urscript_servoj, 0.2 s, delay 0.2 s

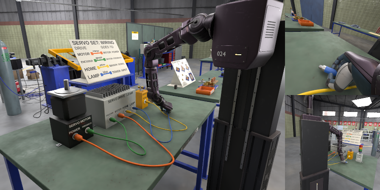R joints 26 73 -121 78 -79 41 46, -47 -486 5, -29 -38 -88, -80 61 0, 4, tips 15 25 90, 16 48 92, 5 37 58, -8 34 51, -18 34 47. Torso joints 867. Base. Camera 754 335 471, -56 -77 -29, -81 59 -1
servoj([0.4506, 1.2706, -2.1203, 1.3572, -1.3795, 0.7086, 0.7998])
rq_move(241)
set_thumb([0.015, 0.025, 0.090])
set_index([0.016, 0.048, 0.092])
set_middle([0.005, 0.037, 0.058])
set_ring([-0.008, 0.034, 0.051])
set_little([-0.018, 0.034, 0.047])
set_torso([0.867])
set_base([0.000, 0.000, 0.0000])

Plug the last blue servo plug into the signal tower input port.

servoj([0.5264, 1.4194, -2.1200, 1.5376, -1.5088, 0.7690, 0.8779])
rq_move(255)
set_thumb([0.016, 0.036, 0.085])
set_index([0.018, 0.034, 0.085])
set_middle([0.005, 0.037, 0.054])
set_ring([-0.008, 0.034, 0.048])
set_little([-0.018, 0.034, 0.045])
set_base([0.000, 0.000, 0.0001])
